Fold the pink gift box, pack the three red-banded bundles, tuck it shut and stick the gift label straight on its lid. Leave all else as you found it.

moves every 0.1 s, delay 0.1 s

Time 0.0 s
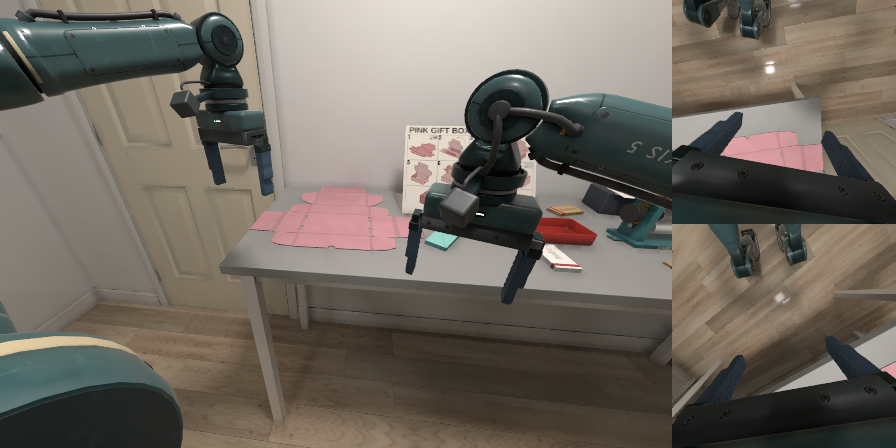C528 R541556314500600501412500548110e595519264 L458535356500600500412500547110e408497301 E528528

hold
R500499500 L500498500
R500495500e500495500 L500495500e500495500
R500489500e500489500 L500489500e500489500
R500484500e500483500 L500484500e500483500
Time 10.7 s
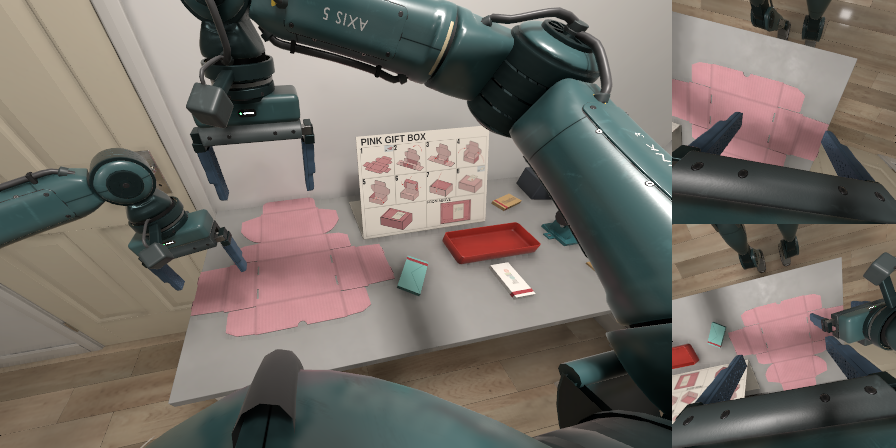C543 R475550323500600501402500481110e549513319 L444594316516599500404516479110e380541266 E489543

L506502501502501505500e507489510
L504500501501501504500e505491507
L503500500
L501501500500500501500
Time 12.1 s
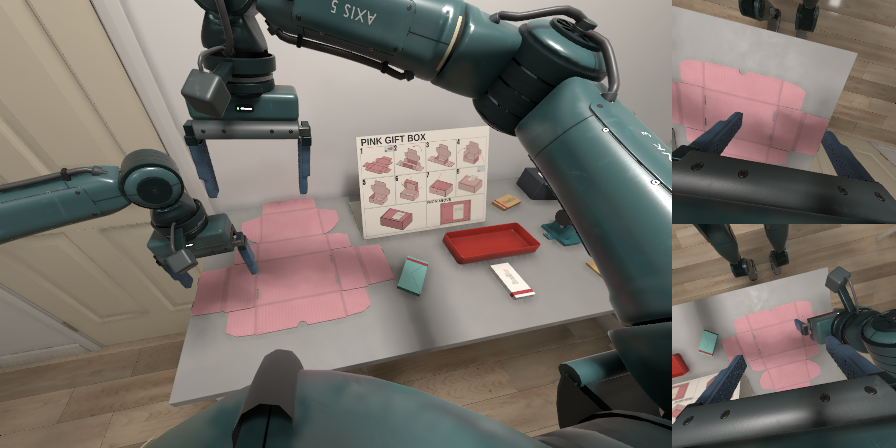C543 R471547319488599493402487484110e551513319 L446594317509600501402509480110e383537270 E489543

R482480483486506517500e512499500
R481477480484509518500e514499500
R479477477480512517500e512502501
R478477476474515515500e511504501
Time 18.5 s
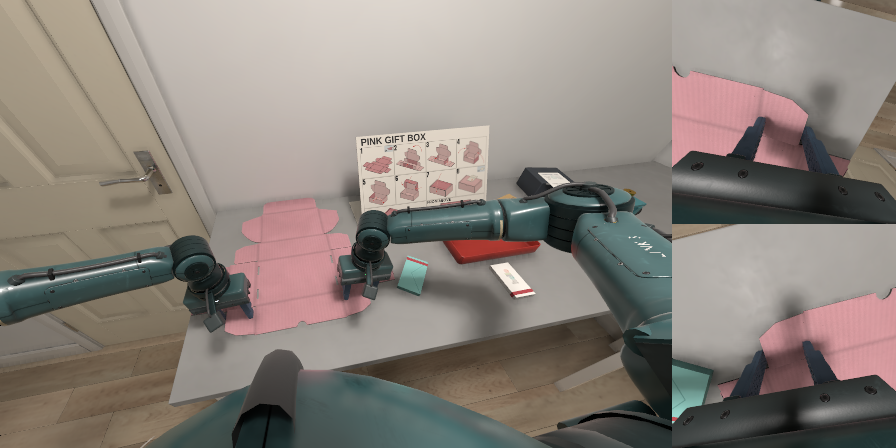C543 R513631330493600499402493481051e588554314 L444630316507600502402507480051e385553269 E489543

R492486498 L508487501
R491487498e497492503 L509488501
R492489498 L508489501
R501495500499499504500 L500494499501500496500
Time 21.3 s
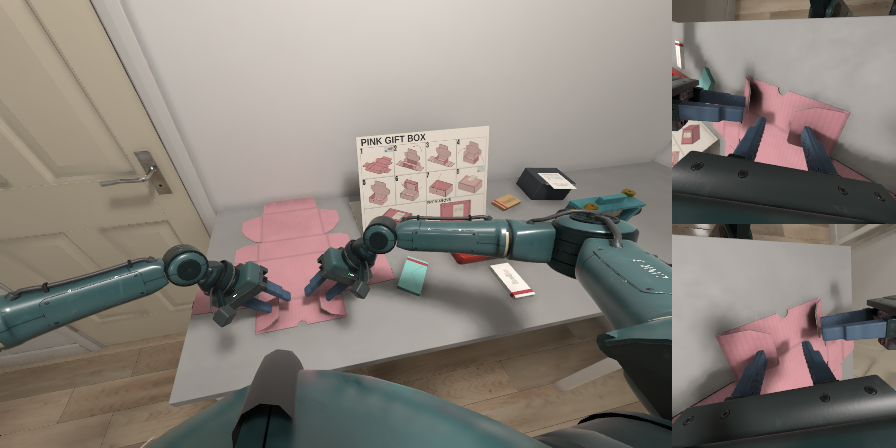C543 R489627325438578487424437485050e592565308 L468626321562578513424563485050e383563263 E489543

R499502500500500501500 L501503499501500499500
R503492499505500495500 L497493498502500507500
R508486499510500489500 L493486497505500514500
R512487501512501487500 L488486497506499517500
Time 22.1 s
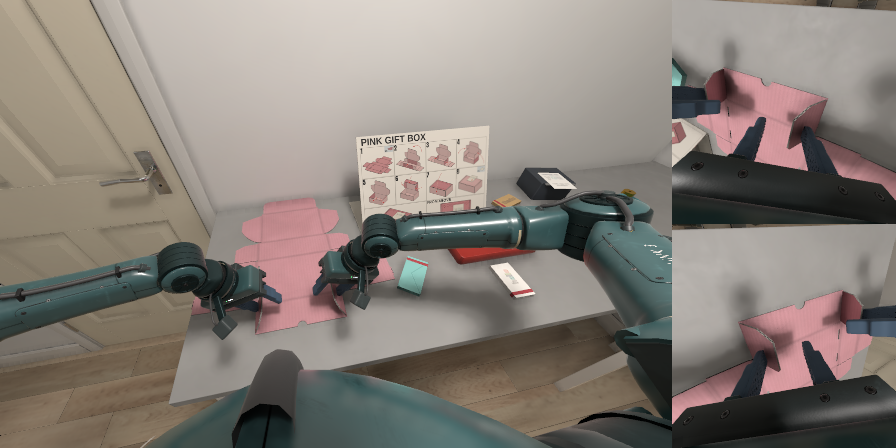C543 R497622326460591511410464475050e592555311 L460621319532591526407536488050e382555265 E489543

R513507503512504487500 L488506498506496516500
R511510503512504487500 L489509499506495516500
R511511503512505487500 L489510499507495516500
R511511503512505487500 L489510498507495517500
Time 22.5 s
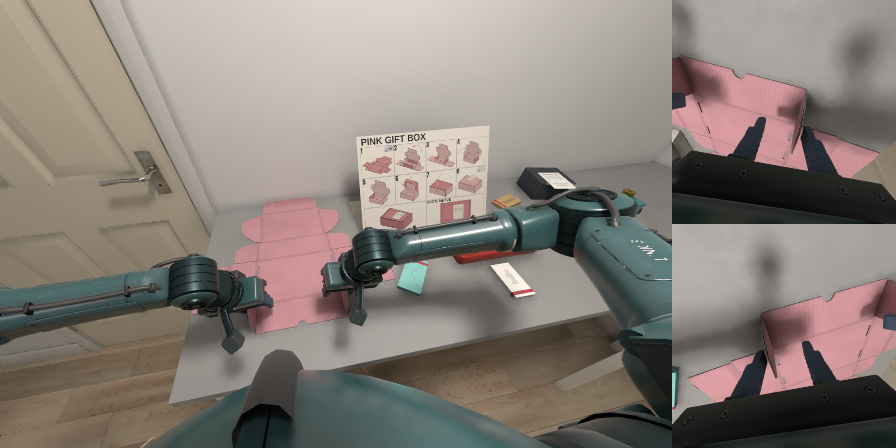C543 R502625328479593530404486477050e587556313 L455624318507593536402514484050e385556268 E489543

R510509503512505488500 L490509499506495515500
R506506501507503492500 L494506499504497510500
R502502500
hold
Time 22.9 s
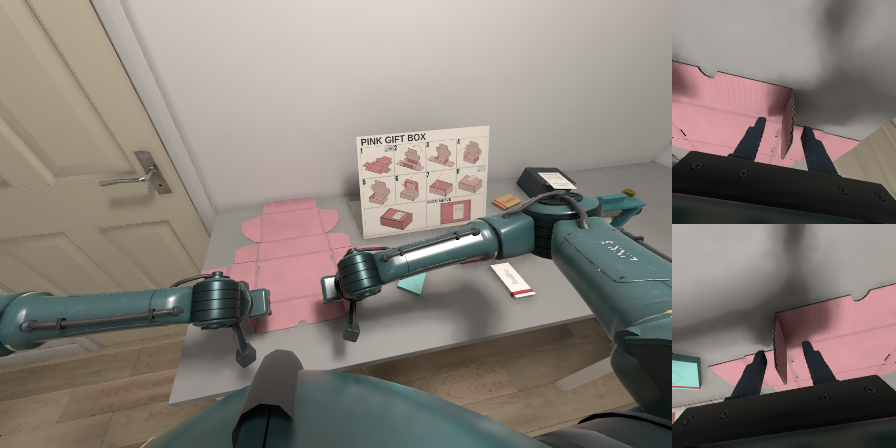C543 R505628328492591541402500480050e582558314 L452627317491590542402500479050e389559272 E489543

R500500500500500500500
R500500500500500500460 L501500500500500500460
R500500500500500500460 L500500500500500500460
R500500500500500500460 L500500500500500500460
R500500500500500500463 L500500500500500499462
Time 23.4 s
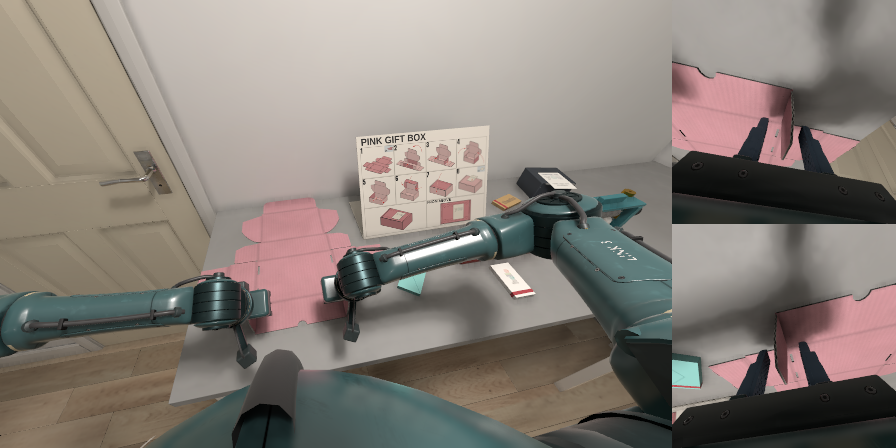C543 R505628329492591541402500481032e582558314 L452627317491590542402500479034e389559272 E489543

hold
hold
hold
hold
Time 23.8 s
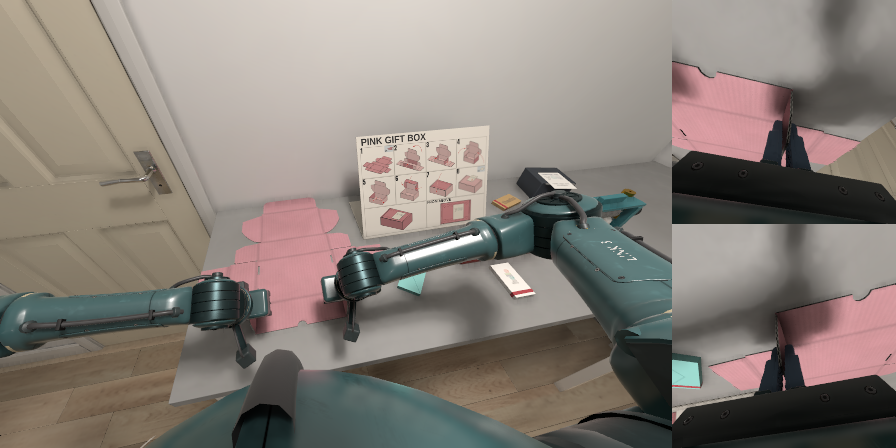C543 R504628328491591541402500480003e582558314 L453627317492590542402501480003e388559271 E489543

R501500501499500499500 L499500500498500501500
R501499503493500498500 L498499502491500499500
R501497505486500497500 L498497503484500497500e502487507
R500496506483501496500 L498497504480500497500
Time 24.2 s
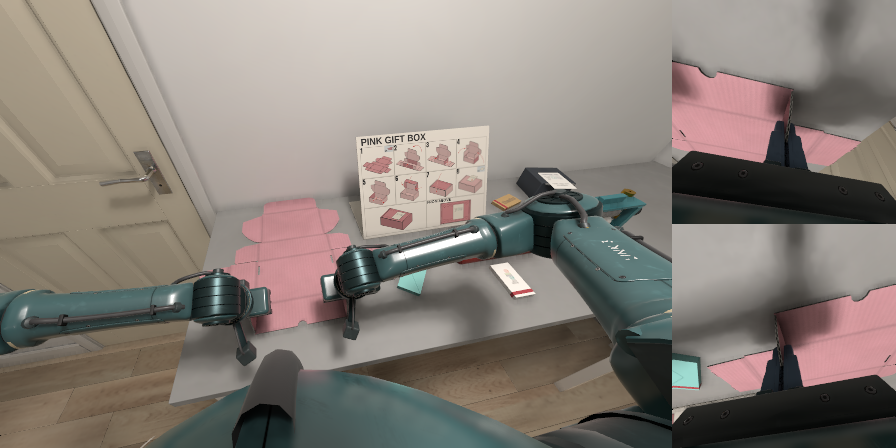C543 R504627329492594534402499480002e582557315 L453626318494593535402501480002e389556273 E489543

R500496507482501495500 L497497505479500497500
R500496507482500495500 L497497505479500497500
R500497508482500496500e486494506 L497498505479500497500
R500497508481500496500 L497499505479500497500
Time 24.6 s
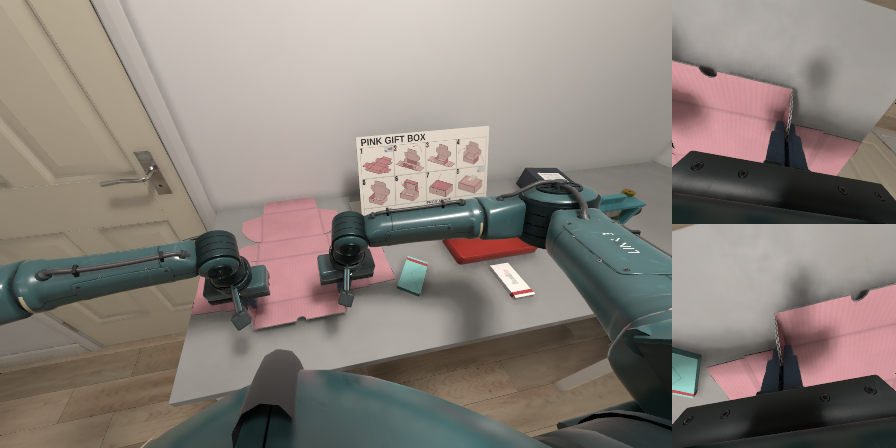C543 R504626331498600507402500480002e578554317 L452625320499600508402501479002e392554277 E489543

R499497508481500496500 L497499505479500497500
R499498507481500495500 L498500505479501497500
R499499507482500495500 L498500505479501496500
R499499508482500496500 L498501506480500496500
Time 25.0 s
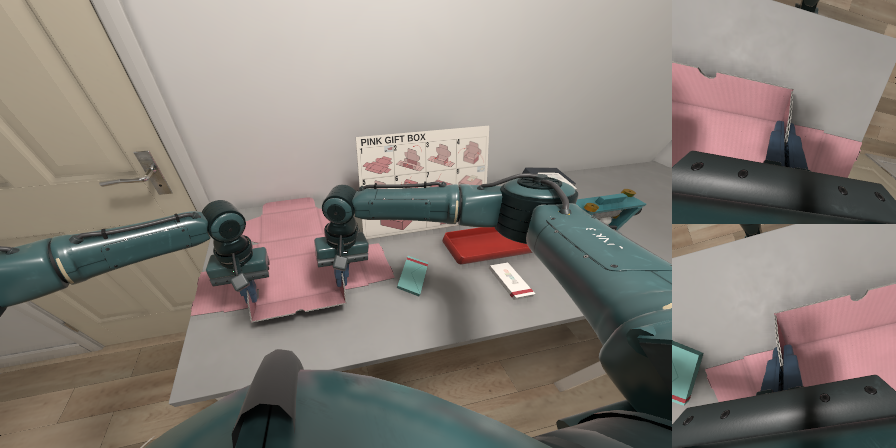C543 R504625334504597478402500480002e569555319 L452624323505598479402501479002e399555283 E489543

R499500509482500496500 L497502506480500497500
R499501508482500496500 L497502506479501497500
R499501507484500496500 L498502505481501497500
R500501505491499498500 L499501503488500498500
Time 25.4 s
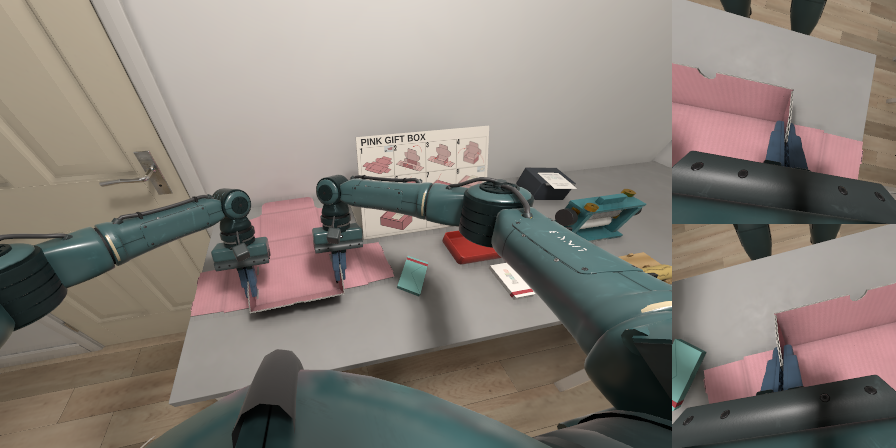C543 R503625337509587451402500481002e554558319 L451624326511588453402501479002e411558289 E489543

R500500503 L499501500
R500500501501500500500
hold
L499501499498501500500
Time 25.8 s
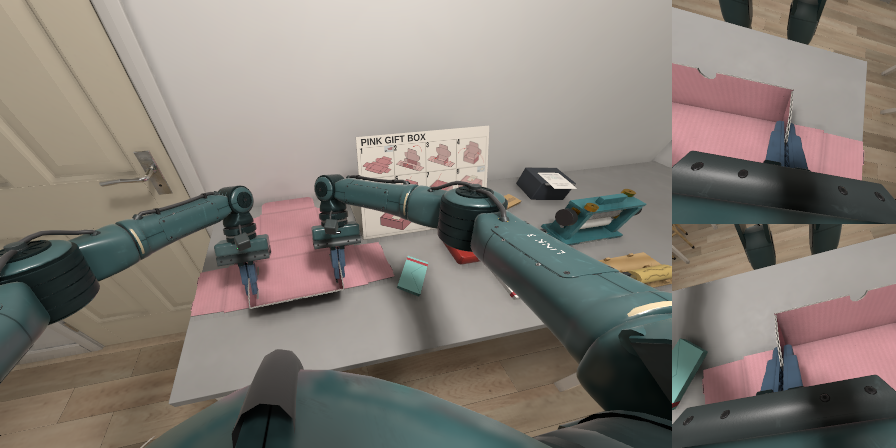C543 R503625337510584446402500481002e552559319 L451624326512585448402501479002e413559290 E489543

hold
hold
R496500500 L495501498
R492500499 L491501497
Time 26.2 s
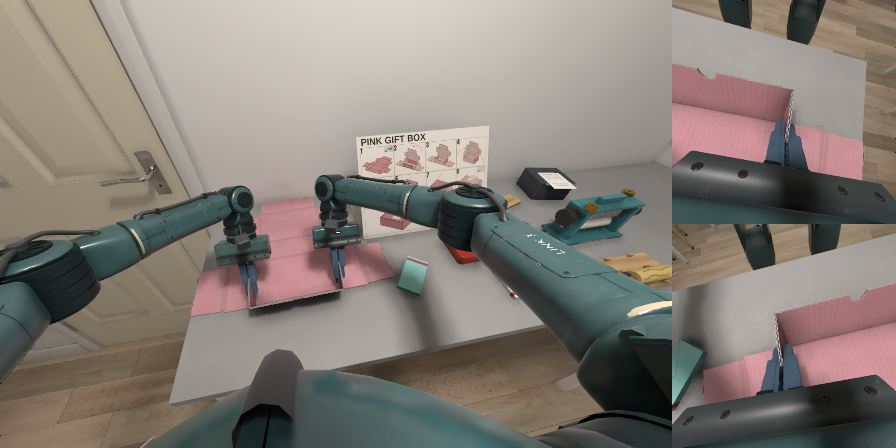C543 R503625337510584446402500481002e551559319 L451624326512584448402501479002e413559290 E489543

R490500499 L489501497
R491500499 L490501497
R491500499 L490501497
R491500499 L490501497
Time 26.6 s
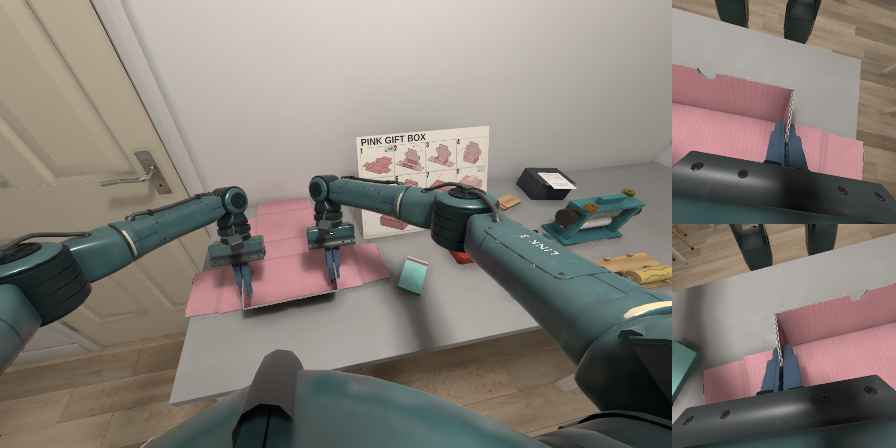C543 R499625337510584446402500481002e548559319 L447624326512584448402501479002e410558288 E489543

R494500500 L493501497
hold
L499501499
hold
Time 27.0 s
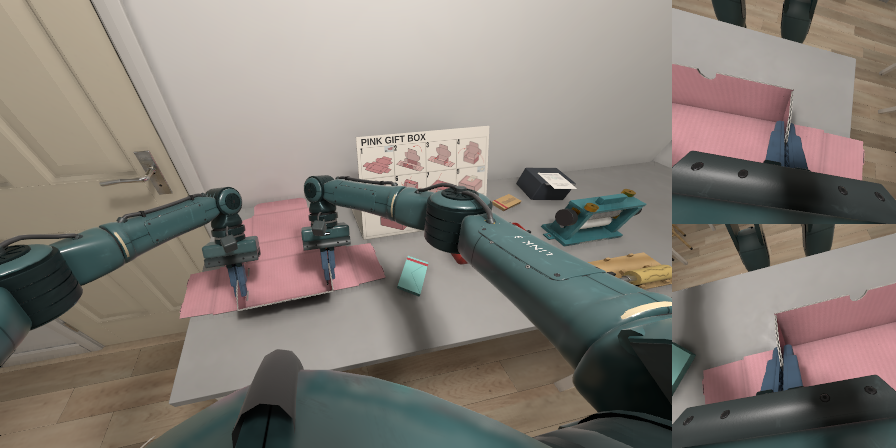C543 R497625336510584446402500481002e546559318 L445624325512584448402501479002e409558288 E489543

R500501501501499500540 L499501499499500500540
R501501500504499501540 L500501498501500501540e497496500
R500500498506500501540 L501501497503500501540
R501499497506500501534 L502499498504499501539
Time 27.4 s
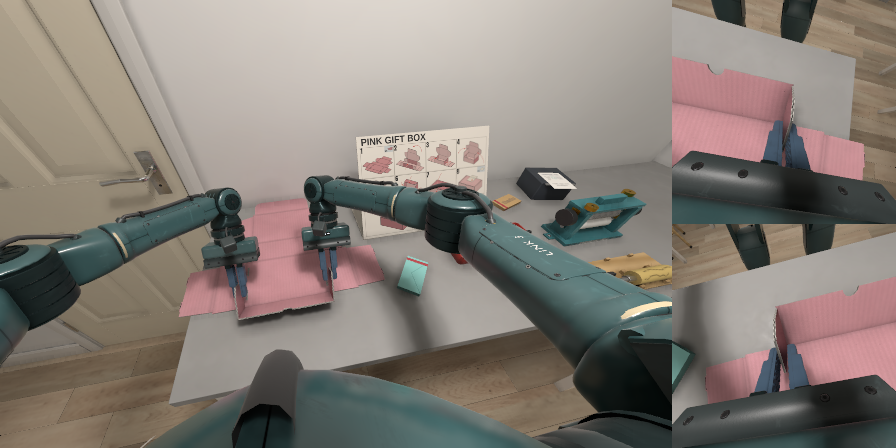C543 R497626336510585449402500481021e550559319 L445625324511585449402500479015e408557287 E489543

R501500497506500501500e514494502 L502499498505499500500
R501500498507500502500 L502499498505499500500
R501500498507500502500 L502500497505499501500
R500500496508500502500 L502500497505498501500
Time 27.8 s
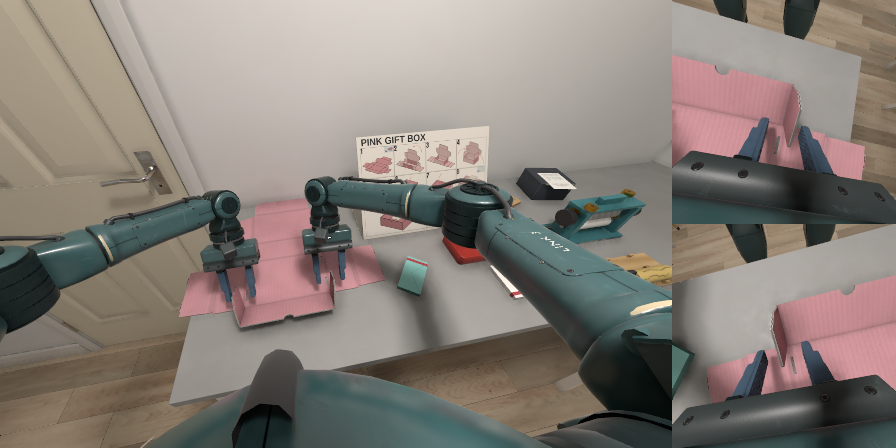C543 R497626335508590458402500481050e556557320 L446625324511589455403501478050e403557285 E489543

R500500497509500502500 L502500497506499501500
R500500502510500502500 L501500497509499502500
R499500508511500502500 L501500498511500502500
R496498519511499502500 L498499506512500502500
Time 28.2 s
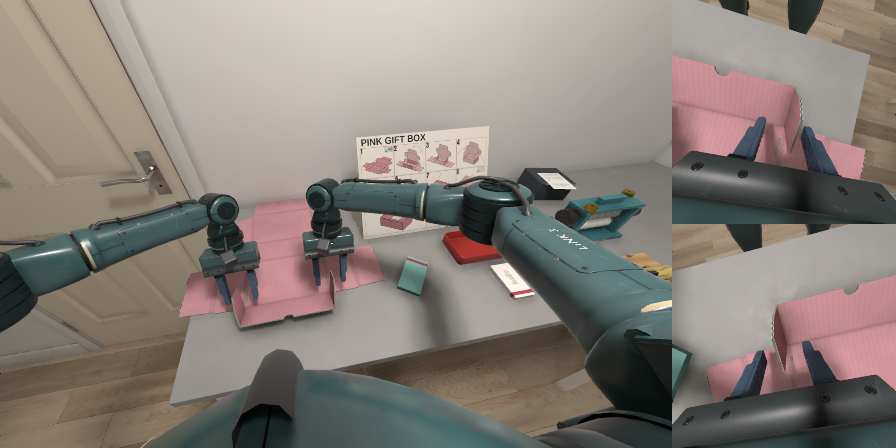C543 R497626336505596471402499481050e561556320 L446625322509594466403501476050e398555282 E489543

R495497531510499502500 L495499517512500503500
R495497542509499502500 L492497533511501503500
R496498547508499503500 L488496546511501503500
R500499549507500503500e484494501 L482498550509501501500
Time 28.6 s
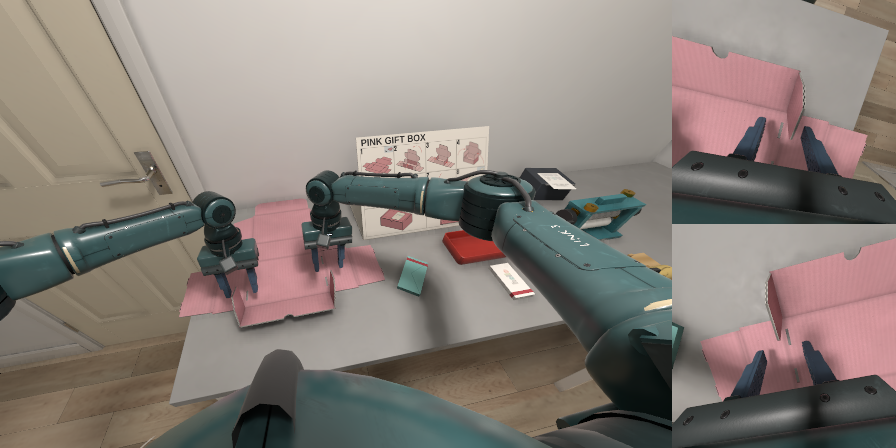C543 R495624352502599486402499479050e557554320 L443624335504599484403501477050e399554283 E489543

R503501548506500504500 L476501548507500500500
R505503547506500504500 L472502546507500499500e516498511
R508507543506501505500 L472504544507500498500e518499510
R511513534505501505500 L472511534508500497500
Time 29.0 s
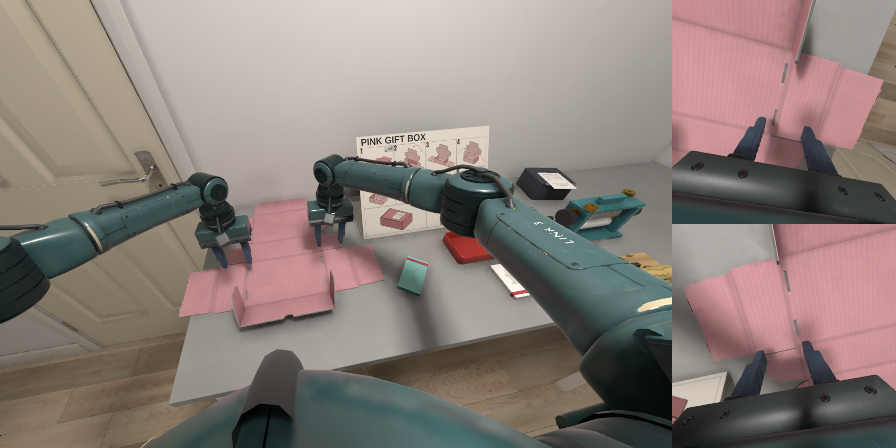C543 R497625370497600493402496479050e549553320 L433624352505600493403504478050e407553288 E489543

R512519524504500505500 L475519521508500497500
R507520513503500503500 L484522511505500498500
R502518504502500501500 L495521504502500499500
R499514501 L501516501
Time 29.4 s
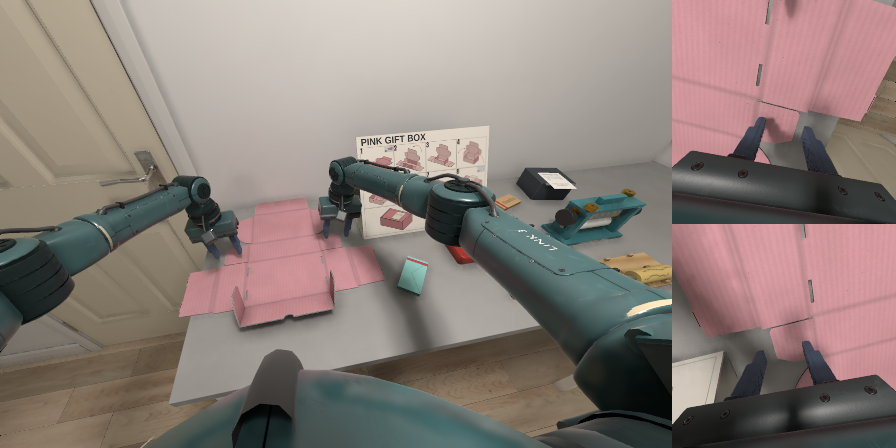C543 R501632378492600498403491479050e545558319 L425631361509600501403509478050e410558288 E489543

R500510500 L500511500
R499505500 L500506500
hold
hold
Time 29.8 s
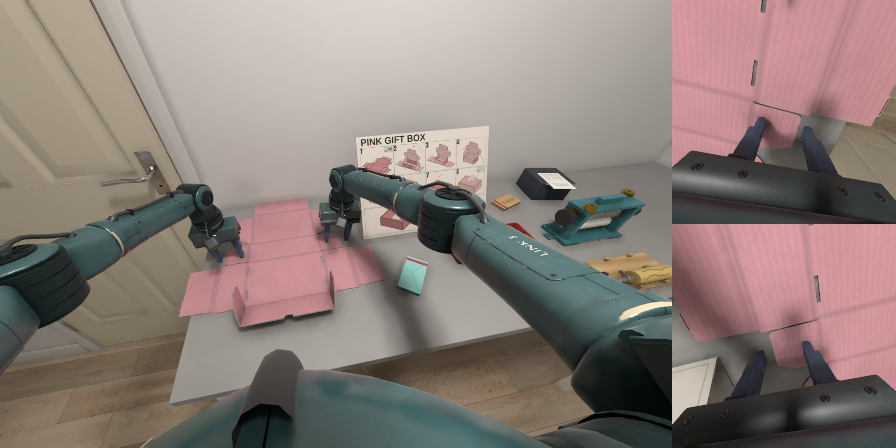C543 R501636379492600499403492479050e543559318 L425634361509600502403509478050e411559289 E489543

R496502494500502500500 L503504499500502499500
R492502488500503500500 L507503499500503499500
R491501489 L509503500
R492501494499501501500 L512502500
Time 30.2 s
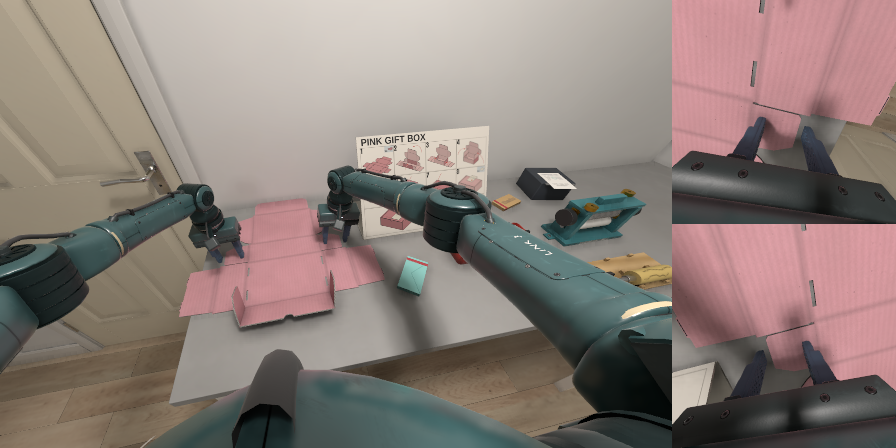C543 R499636376492600500402492481051e547559319 L425634361508600502402508480051e411559289 E489543

R495500498
L507501500
R497497499 L507498500500501498500
R496493499 L507494500
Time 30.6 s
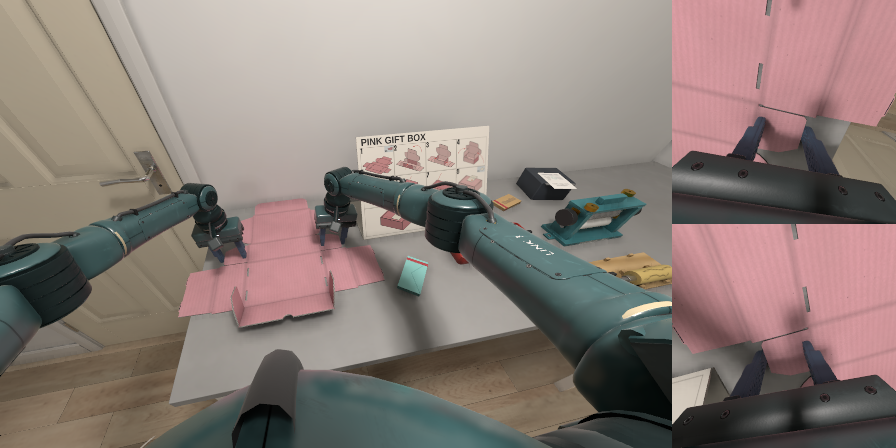C543 R498636375492600499402492482051e547559319 L427634361507600501402508480051e411559289 E489543

R495489499 L506489500
R494487498 L507487500
R493486498 L508487501
R492487498 L509488502
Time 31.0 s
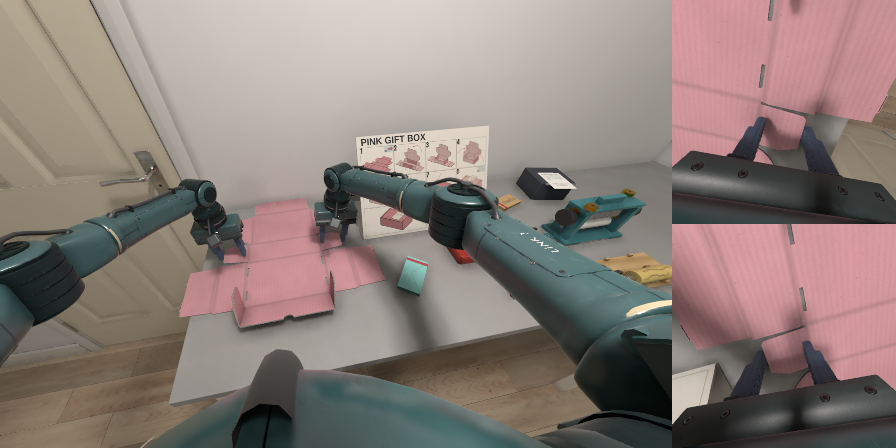C543 R498631375492600499402492482051e549557319 L427630361508600501402508480051e409557289 E489543

R491488498 L510488502
R492490498 L509490501
R501494500499500504500e509495502 L500495499500500496500
R511501502498500507500 L490501497501500493500
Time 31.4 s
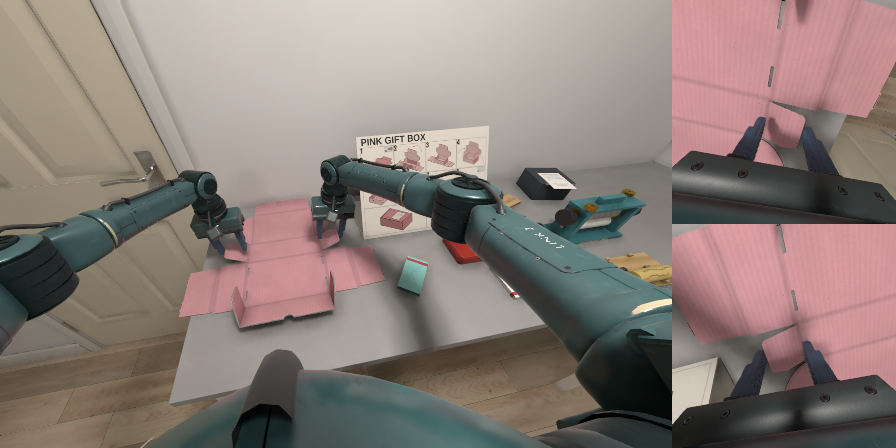C543 R496627375492600499402492482051e550555320 L429626361508600502402508481050e409555289 E489543

R513509503499500507500 L487510497501500493500
R508516501499500505500 L492516498501500494500
R501517501 L499517499
R498514500500500501500 L503514501
